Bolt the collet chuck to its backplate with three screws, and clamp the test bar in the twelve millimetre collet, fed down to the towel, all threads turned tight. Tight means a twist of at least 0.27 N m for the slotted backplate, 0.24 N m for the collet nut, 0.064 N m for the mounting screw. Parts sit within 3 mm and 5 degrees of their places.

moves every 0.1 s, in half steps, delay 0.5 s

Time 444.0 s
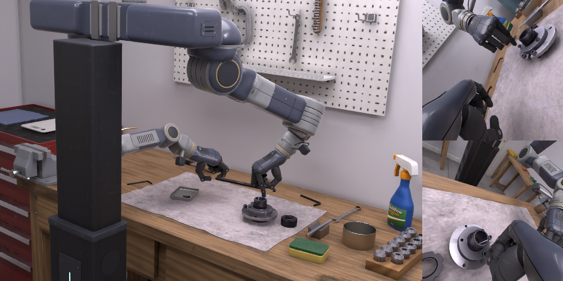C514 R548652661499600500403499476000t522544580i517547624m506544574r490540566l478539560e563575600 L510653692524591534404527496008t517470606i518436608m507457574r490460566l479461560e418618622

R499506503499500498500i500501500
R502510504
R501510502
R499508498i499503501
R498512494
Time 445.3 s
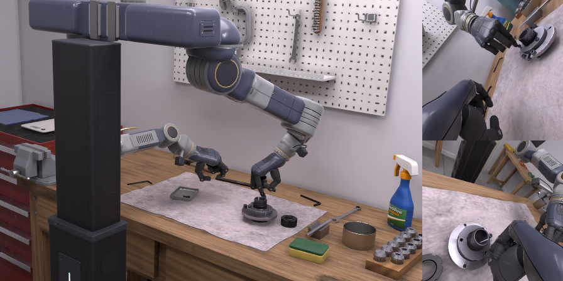C514 R548654661501600500400500491000t521544580i518543623m506544574r490540566l478539560e564576597 L509653692524591534404527496008t517470606i518436608m507457574r490460566l479461560e418619622

R496516491498574501500i499507502e495508455
R494516490498568501500i499508502e482528460
R492516490499564503500e470544465
R493516492499566503500i499504502e450566468
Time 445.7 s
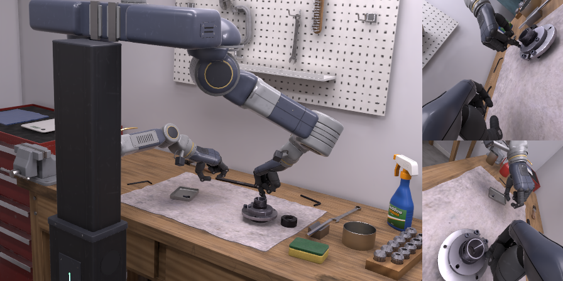C514 R549654660501600500425501566000t521544580i518545623m506544574r490540566l478539560e569580572 L510653691524591534404527496008t517470606i518436608m507457574r490460566l479461560e418619622

R491514493498570501500i499502502e427588476
R489514494497574499500i500501501e413594488
R490516496498584501500i500499500e399594506
R490516497498600501500i500498499e385590531
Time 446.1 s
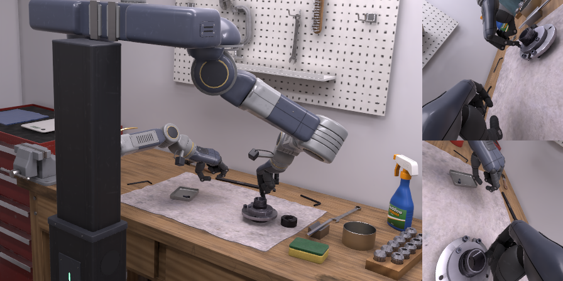C514 R549654659501600500472500596000t521544580i518546623m506544574r490540566l478539560e568581561 L510653692524591534404527496008t517470606i518436608m507457574r490460566l479461560e418619622

R490514497498608501500e396570557
R490514497498606501500i500497499e431540574
R488514498498600501500e470514586
R488512498498600501500i500497499e493496594
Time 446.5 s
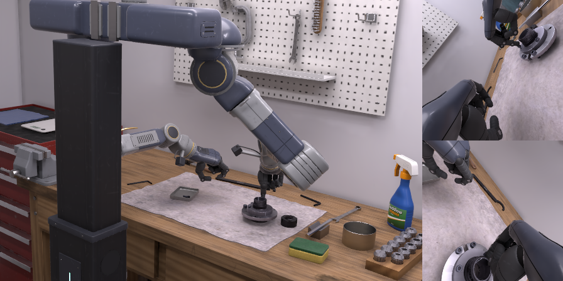C514 R548654659500600500524500597000t521544580i518545623m506544574r490540566l478539560e555598556 L510653691524591534404527496008t517470606i518436608m507457574r490460566l479461560e418619622

R489512500500600500500e498486600
R487500501500570500500
R487486499i500501500
R494482496500476500500
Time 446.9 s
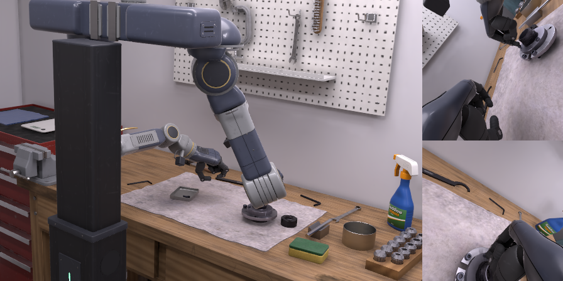C514 R549654659500600500590500544000t521544580i518542622m506544574r490540566l478539560e535612571 L510653691524591534404527496008t517470606i518436608m507457574r490460566l479461560e418619622

R500488494500428500500i499505502e504512429
R501496493500402500500i499506503e499514403
R501498493500398500500i499505502
R501498497500398500500e517492413
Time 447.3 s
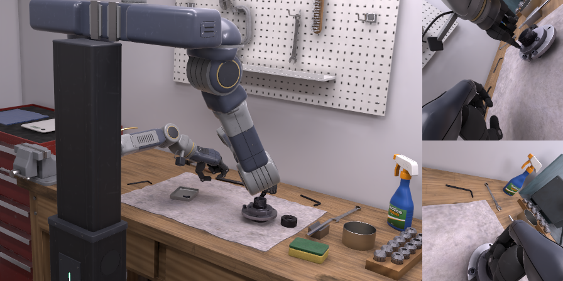C514 R548654659500600500599500489000t521544580i518541622m506544574r490540566l478539560e534610585 L510653692524591534404527496008t517470606i518436608m507457574r490460566l479461560e418619622

R503498501500392500500e561464426
R504500498500390500500
R503502497501402502500i500502501
R503500497501414502500e601412489
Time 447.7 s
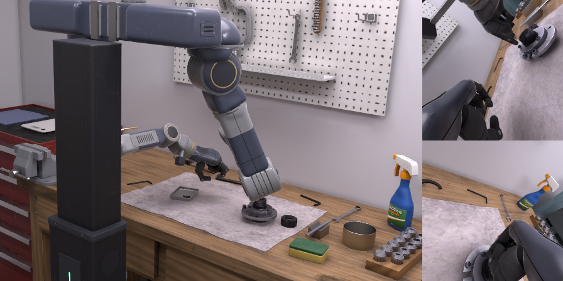C514 R547652658499600500595501532000t521544580i518546624m506544574r490540566l478539560e535612572 L510653692524591534404527496008t517470606i518436608m507457574r490460566l479461560e418619622

R504498498501420502500
R504498500501424502500
R503496503501426502500e547442537
R502496506501426502500
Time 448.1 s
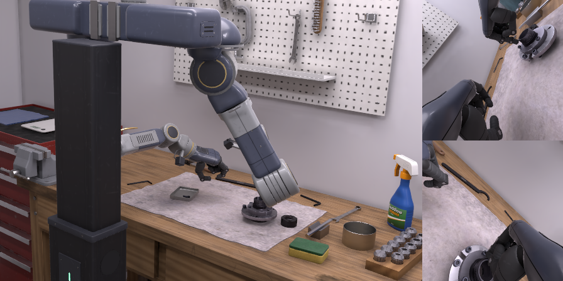C514 R548652658501600499542501591000t521544580i518545624m506544574r490540566l478539560e545605556 L510653692524591534404527496008t517470606i518436608m507457574r490460566l479461560e418619622

R500496506501420502500
R500496504501416502500
R498496505500406500500
R499498507500394500500e497476616
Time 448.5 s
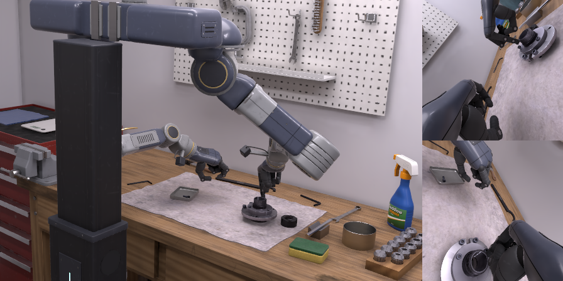C514 R549653658501600499480501598000t521544580i518547624m506544574r490540566l478539560e564587557 L510653691524591534404527496008t517470606i518436608m507457574r490460566l479461560e418619622

R497498508500386500500
R495498509500384500500e470464638
R494498507500410500500e466470609
R495496504500458500500
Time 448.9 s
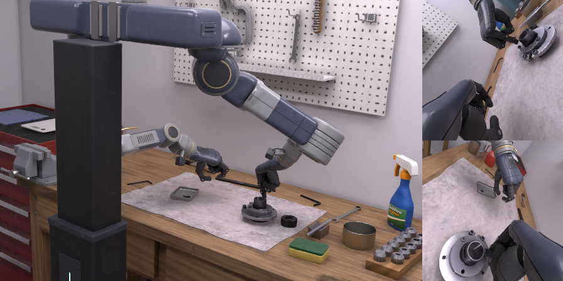C514 R549652659500600499429501570000t521544580i518547624m506544574r490540566l478539560e568583568 L510653692524591534404527496008t517470606i518436608m507457574r490460566l479461560e418619622

hold
hold
hold
hold
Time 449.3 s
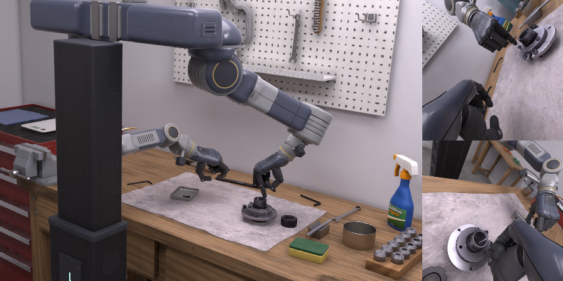C514 R549652660500600500400500493000t521544580i518547624m506544574r490540566l478539560e565577595 L510653692524591534404527496008t517470606i518436608m507457574r490460566l479461560e418619622

hold
R499502498
hold
hold
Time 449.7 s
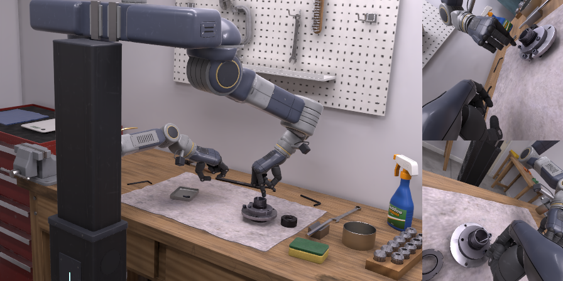C514 R549652661500600500403500475000t521544580i518547624m506544574r490540566l478539560e562575601 L510653692524591534404527496008t517470606i518436608m507457574r490460566l479461560e418619621

hold
R494504500
R488510503
R490510502
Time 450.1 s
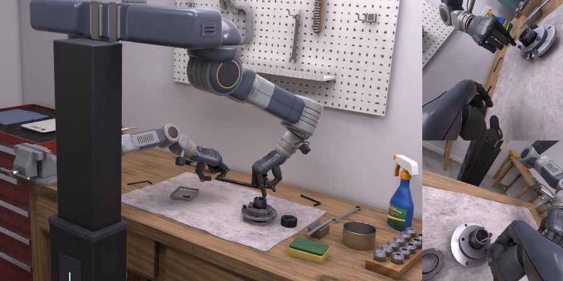C514 R549652661500600500403500475000t521544580i518547624m506544574r490540566l478539560e562575602 L510653692524591534404527496008t517470606i518436608m507457574r490460566l479461560e418619622

R496508500502500499500
R496512495i499502501
R499514492500508500500
R502516488500548500500
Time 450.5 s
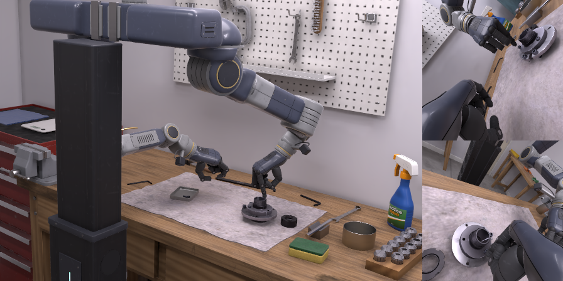C514 R549653661500600500403500475000t521544580i518547624m506544574r490540566l478539560e562576602 L510653692524591534404527496008t517470606i518436608m507457574r490460566l479461560e418619622

R501516487499592498500i499504501e532532392
R503514486499612498500t500501500e525534371
R504514488500614500500e510532375
R500514489501604502500i499506502e500526394
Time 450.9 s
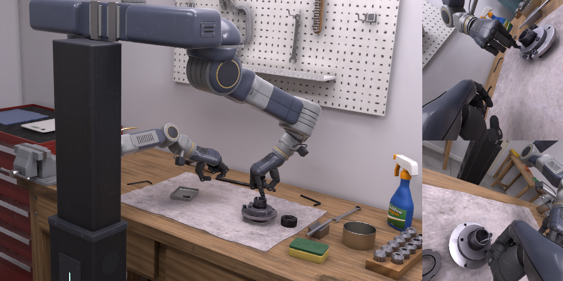C514 R547654661500600500403500475000t521544580i518544623m506544574r490540566l478539560e561576602 L510653691524591534404527496008t517470606i518436608m507457574r490460566l479461560e418619622

R498514490500590500500i499505502e497516419
R496514491498582501500i499505502e490516437
R494516491498578501500i499507502e476532447
R494516491498574501500i498508502e465544456
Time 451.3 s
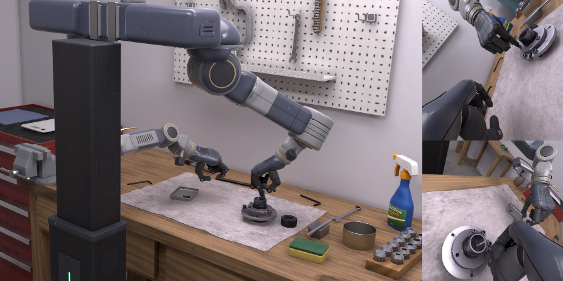C514 R548654660501600500405501532000t521543581i518543623m506544574r490540566l478539560e567581583 L510653692524591534404527496008t517470606i518436608m507457574r490460566l479461560e418619622

R493516492498572501500e452556466
R491516495498576501500
R491514495498580501500i498508502
R492514497498584501500
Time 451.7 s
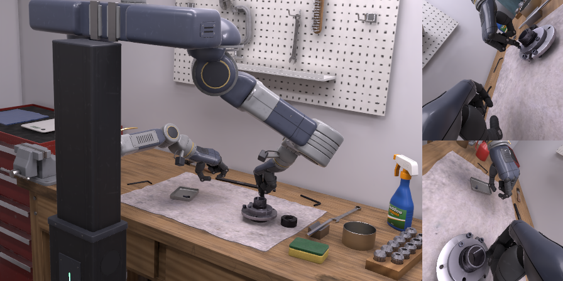C514 R548654660501600500449500586000t521544580i518546624m506544574r490540566l478539560e567584564 L510653691524591534404527496008t517470606i518436608m507457574r490460566l479461560e418619622

R493514499498594501500i498509502
R493514499498604501500e397562550
R493514499498606501500e437534569
R493514499498602501500e479510580
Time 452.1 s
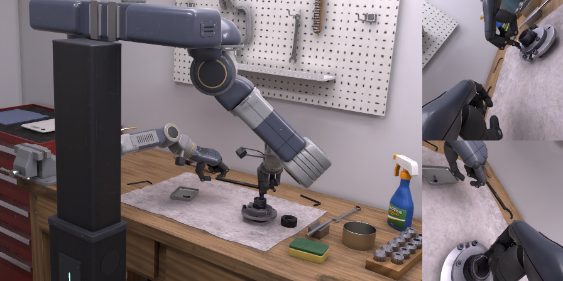C514 R548654659500600500504500600000t521544580i517546624m506544574r490540566l478539560e556596556 L510653691524591534404527496008t517470606i518436608m507457574r490460566l479461560e418618622

R496514500498600501500i498510503e505494593
R498514501498604501500i498509502e510482604
R496508500498586501500e504480589
R493492499498544501500i498510503
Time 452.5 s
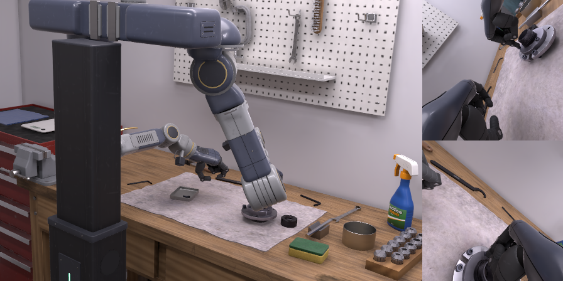C514 R547654659500600500567500574000t521544580i517547624m506544574r490540566l478539560e534612561 L510653691524591534404527496008t517470606i518436608m507457574r490460566l479461560e417619622

R497484497500492500500i498510503
R502488495500440500500
R501496491500408500500i501496499e493518408
R501496491502400499500e487516404
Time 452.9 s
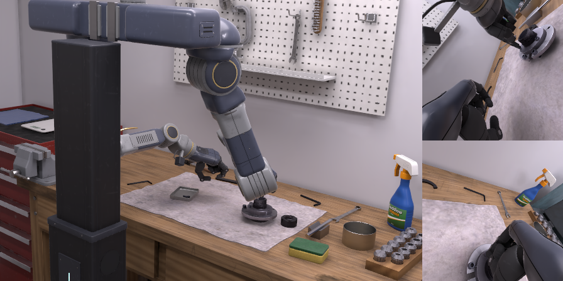C514 R547654659500600501600500506000t521544580i517546624m506544574r490540566l478539560e533612580 L510653691524591534404527496008t517470606i518436608m507457574r490460566l479461560e417619622

R500498496502402499500i501493498e491506413
R500498500500398500500
R503500501500394500500i500498499e564464439
R504500500501398502500
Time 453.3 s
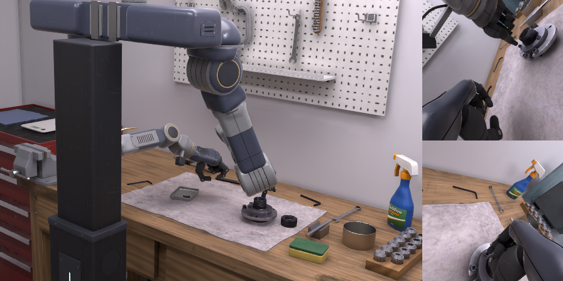C514 R546653659499600499599501517000t521544580i516556627m506544574r490540566l478539560e532613574 L510653692524591534404527496008t517470606i518436608m507457574r490460566l479461560e418619622

R505502496501408502500
R503500497501414502500
R504498498501416502500
R503496501501418502500
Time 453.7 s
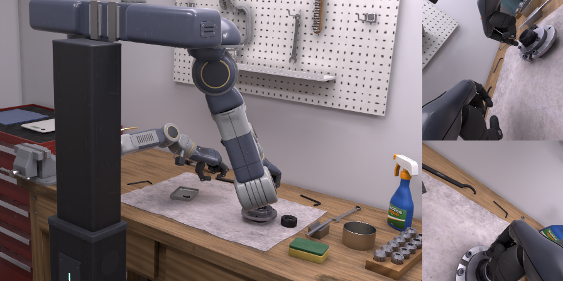C514 R546652658500600499566501575000t521544580i517549625m506544574r490540566l478539560e532613561 L510653691524591534404527496008t517470606i518436608m507457574r490460566l479461560e418618622

R503496503500416500500
R502496506500412500500
R500496506501408502500
R499496507501400502500
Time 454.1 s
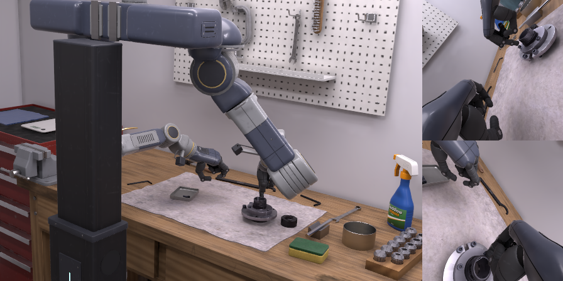C514 R547653658501600499500501600000t521544580i517548624m506544574r490540566l478539560e554598555 L510653692524591534404527496008t517470606i518436608m507457574r490460566l479461560e418619622

R499498507500390500500
R497498508500386500500e490460636
R493496509500386500500
R495496509500418500500
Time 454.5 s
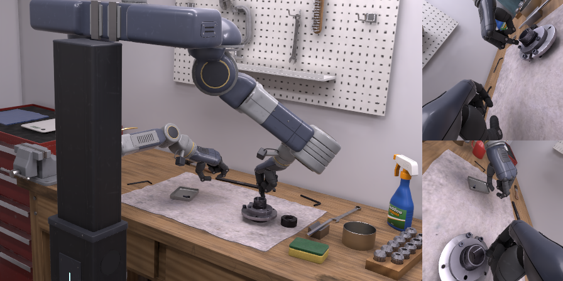C514 R549653659501600499440501580000t521544580i517548624m506544574r490540566l478539560e565587564 L510653692524591534404527496008t517470606i518436608m507457574r490460566l479461560e418619622

R496498502500466500500
R498498496
hold
hold
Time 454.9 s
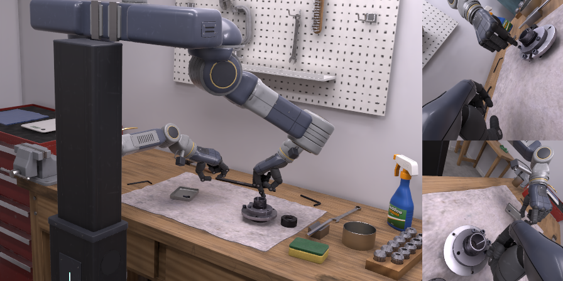C514 R549653660500600500401500511000t521544580i517548624m506544574r490540566l478539560e565581589 L510653692524591534404527496008t517470606i518436608m507457574r490460566l479461560e418619622

hold
R498508501499500498500
R497514499
R498514496
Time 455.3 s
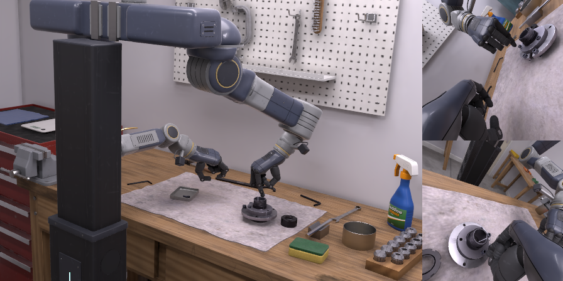C514 R548652661500600500403500475000t521544580i517548624m506544574r490540566l478539560e561577601 L510653692524591534404527496008t517470606i518436608m507457574r490460566l479461560e418619621

R498510496i499503501
R499514492
R498518490497508499500
R499518487497548499500i499504502e518518448
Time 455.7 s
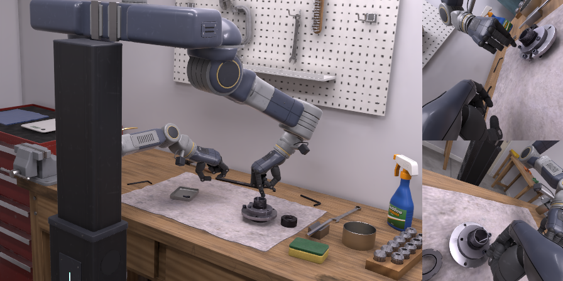C514 R548653661500600500403500475000t521544580i517548624m506544574r490540566l478539560e561578601 L510653692524591534404527496008t517470606i518436608m507457574r490460566l479461560e418619622

R503518486499592498500i499504502e530534393
R507516484500614500500i499505502e520544369
R505516485500616500500i499506502e504542371
R502516488500606500500e492536391
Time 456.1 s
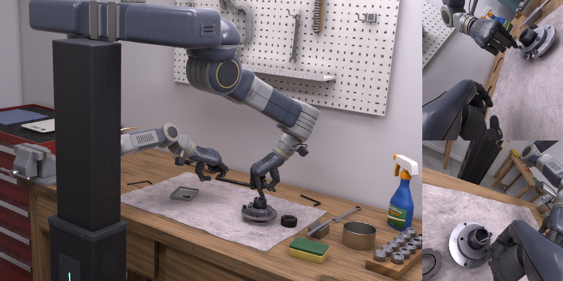C514 R548654661500600501403500475000t521544580i518546623m506544574r490540566l478539560e560578602 L510653691524591534404527496008t517470606i518436608m507457574r490460566l479461560e418619622

R498516490498596501500e486528413
R496516491498588501500i499504501e485520431
R494516491498582501500
R494516491498578501500
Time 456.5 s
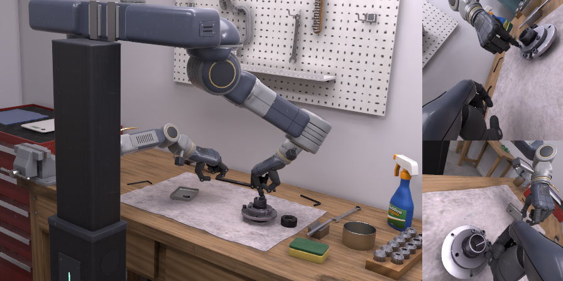C514 R548654660501600499409501542000t521544580i518545623m506544574r490540566l478539560e565585576 L510653692524591534404527496008t517470606i518436608m507457574r490460566l479461560e418618622

R493516492498578501500i499506502
R493516492498580501500i499507502e416582478
R493516494500584500500i499506502e393590492
R492516497498592501500i499506502e382584513
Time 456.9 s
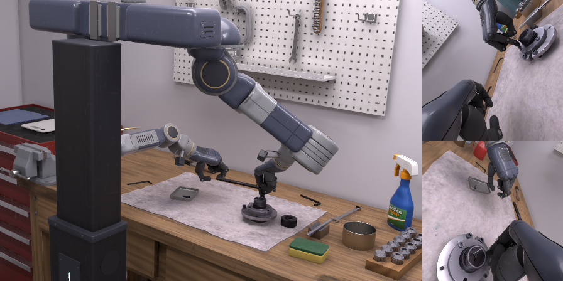C514 R548654659500600499452501588000t521544580i518545624m506544574r490540566l478539560e564588563 L510653691524591534404527496008t517470606i518436608m507457574r490460566l479461560e418619622

R493516499496602502500e383572541
R493516499496606502500i499507502e409550558
R493516499497600499500i499508502e457522569
R495516498497596499500e497500579
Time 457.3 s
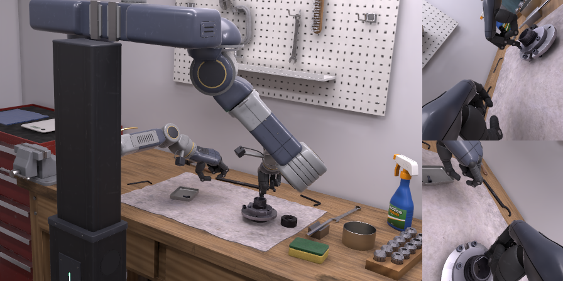C514 R548654659499600500510500600000t521544580i518545624m506544574r490540566l478539560e553599555 L510653691524591534404527496008t517470606i518436608m507457574r490460566l479461560e418619622

R496516500498598501500e515488591
R496514500498600501500e512480599
R493504499500572500500e505482571
R493490499
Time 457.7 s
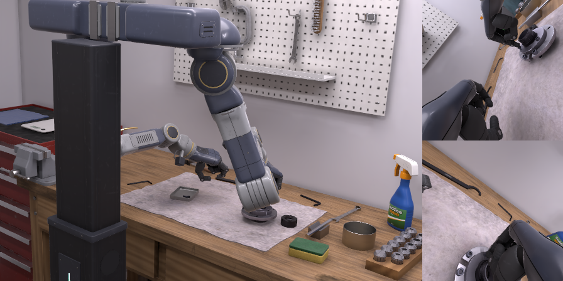C514 R547654659499600501574501567000t521544580i518546624m506544574r490540566l478539560e531614562 L510653691524591534404527496008t517470606i518436608m507457574r490460566l479461560e417619622

R498486496500476500500i498509503
R502490495500426500500
R501496491500404500500i499500500e484520403
R500496494500402500500i501496499e482514408
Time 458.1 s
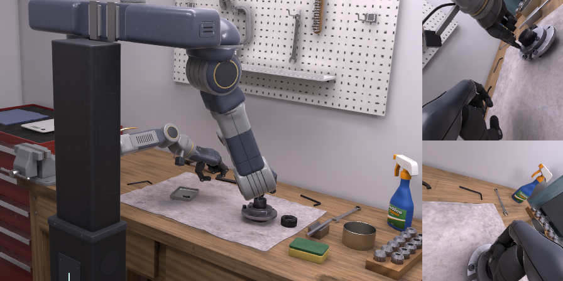C514 R547655659500600501600500500000t521544580i518545623m506544574r490540566l478539560e532612582 L510653691524591534404527496008t517470606i518436608m507457574r490460566l479461560e417619622

R501498497500402500500e492504421
R502498499501396502500e528486430
R503498501503394501500
R504500498502400499500e603438460
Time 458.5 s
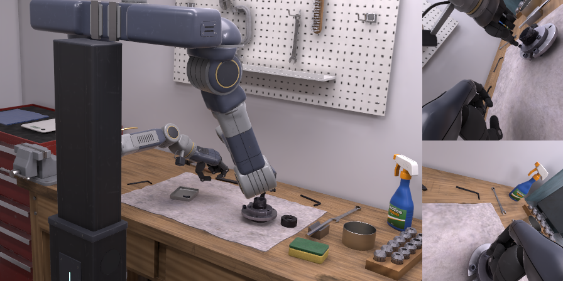C514 R547653659499600500599501514000t521544580i516552626m506544574r490540566l478539560e532613578 L510653692524591534404527496008t517470606i518436608m507457574r490460566l479461560e418619622

R503502497500408500500
R503500497499414503500
R504498498499416503500
R505498502501416502500
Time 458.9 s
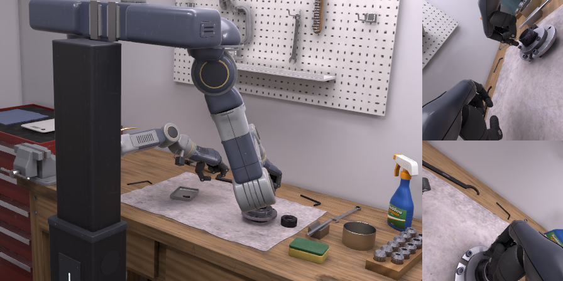C514 R547652658499600499562501579000t521544580i517549625m506544574r490540566l478539560e532613560 L510653691524591534404527496008t517470606i518436608m507457574r490460566l479461560e418619622

R502496506501414502500
R500494506501410502500
R499496507501404502500
R499498507501396502500
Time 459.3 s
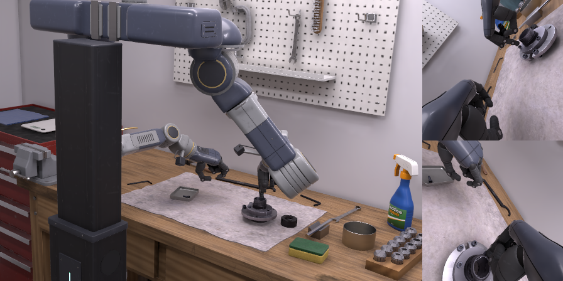C514 R548653658500600498487502599000t521544580i517548625m506544574r490540566l478539560e559594557 L510653691524591534404527496008t517470606i518436608m507457574r490460566l479461560e418619622

R499498507500388500500
R495498509502384499500e484456636
R492496507500396500500e471458626
R495496504500438500500e477476576
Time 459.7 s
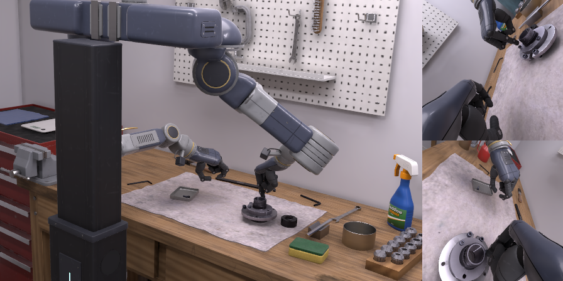C514 R549653659500600498435501576000t521544580i517548625m506544574r490540566l478539560e564588566 L510653692524591534404527496008t517470606i518436608m507457574r490460566l479461560e418619622

hold
hold
hold
hold
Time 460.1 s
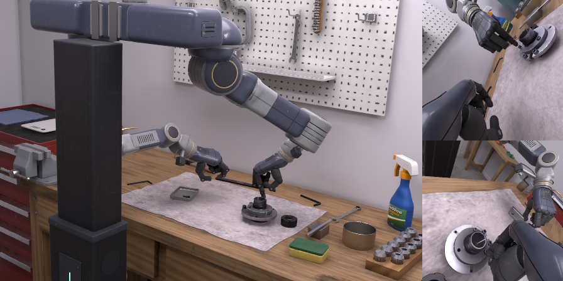C514 R549653660500600499400500502000t521544580i517548625m506544574r490540566l478539560e564581592 L510653692524591534404527496008t517470606i518436608m507457574r490460566l479461560e418618622

hold
R497506499
R497512499
R497510497
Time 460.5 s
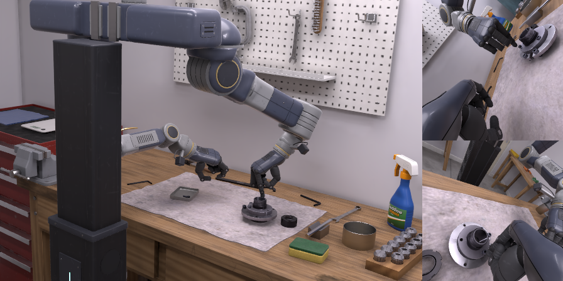C514 R548653661500600499403500475000t521544580i517548625m506544574r490540566l478539560e561578601 L510653692524591534404527496008t517470606i518436608m507457574r490460566l479461560e418619622

R497508497
R498512494
R497516493500508500500
R500518489500548500500i499503501
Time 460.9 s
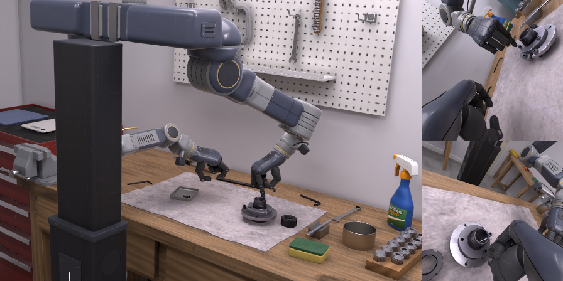C514 R548653661500600499403500475000t521544580i517548625m506544574r490540566l478539560e561578601 L510653692524591534404527496008t517470606i518436608m507457574r490460566l479461560e418619622

R503516486499592498500e527538390
R505516485499612498500e517542368
R505516485500616500500i499506502e500544373
R502516488500608500500i498507502e489538388
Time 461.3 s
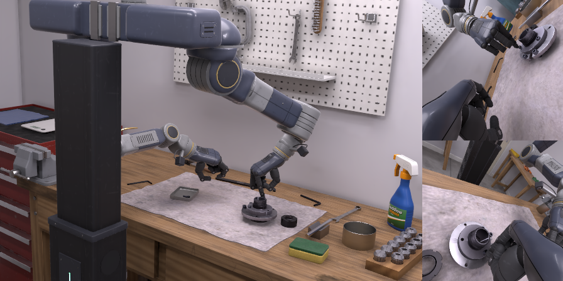C514 R548654661500600500403500475000t521544580i518546624m506544574r490540566l478539560e560578602 L510653691524591534404527496008t517470606i518436608m507457574r490460566l479461560e418619622

R498516490498598501500
R496516491498592501500i499506502
R495516493498586501500
R495516493498580501500
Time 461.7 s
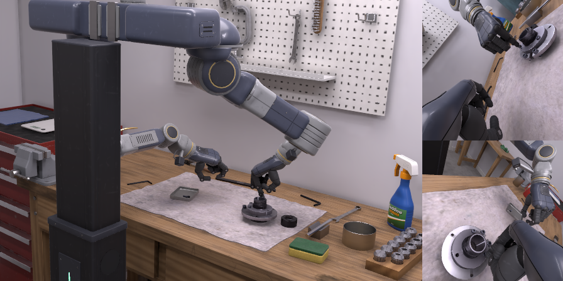C514 R547654660501600500405501532000t521544580i518544623m506544574r490540566l478539560e565584582 L510653692524591534404527496008t517470606i518436608m507457574r490460566l479461560e418619622

R493518494498580501500
R493518494498582501500i498507502
R493516494498584501500
R494516496496594502500
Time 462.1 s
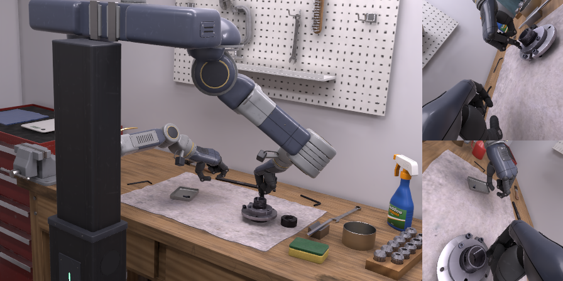C514 R548654659500600500454500589000t521544580i517547624m506544574r490540566l478539560e562590561 L510653691524591534404527496008t517470606i518436608m507457574r490460566l479461560e418619622

R493516499496604502500i498507502
R493516499497604499500e425536561
R495516498497600499500i498508502e481510570
R495516498498598501500e514494583
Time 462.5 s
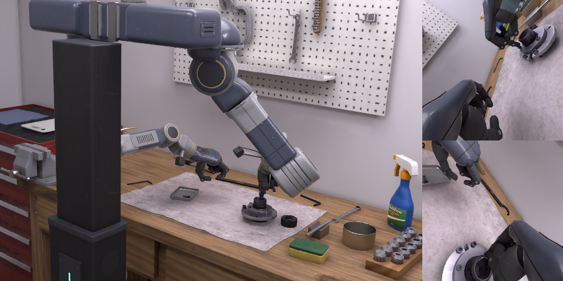C514 R547654659500600501513499599000t521544580i517546624m506544574r490540566l478539560e550602555 L510653691524591534404527496008t517470606i518436608m507457574r490460566l479461560e417619622

R497516499498600501500e521482595
R498512501498598501500i498509503e514478598
R495500498498562501500i498509503e505484565
R494488496498516501500i498510503
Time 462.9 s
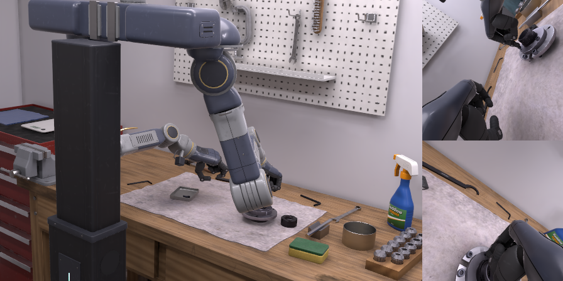C514 R547654659500600501577500564000t521544580i517547624m506544574r490540566l478539560e529615563 L510653691524591534404527496008t517470606i518436608m507457574r490460566l479461560e417619622

R500488494500460500500
R501492493501416502500i500501500e491520415
R501496491501402502500i501494499e480520402
R500498494502402499500i501494498e475514411
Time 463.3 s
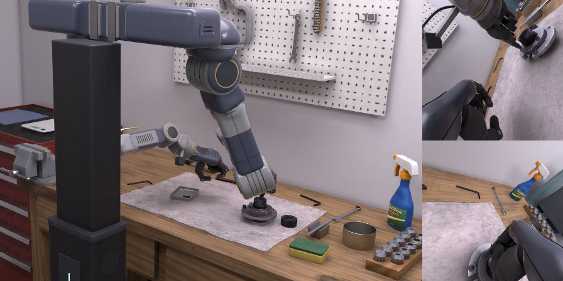C514 R547654659500600501600500496000t521544580i517546624m506544574r490540566l478539560e532611583 L510653691524591534404527496008t517470606i518436608m507457574r490460566l479461560e417619622

R500498500502400499500i501495499
R503498501502394499500e532482435
R503498501502394499500
R505500496500402500500
